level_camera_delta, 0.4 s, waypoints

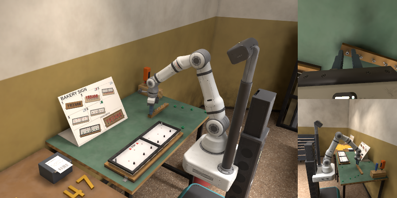R 68 904 1594, 0 100 0, 18 0 98, 20. Base. Camera 1762, 3 45 89, 100 -6 0

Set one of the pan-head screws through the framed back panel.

R500503500500500500480 B500500500
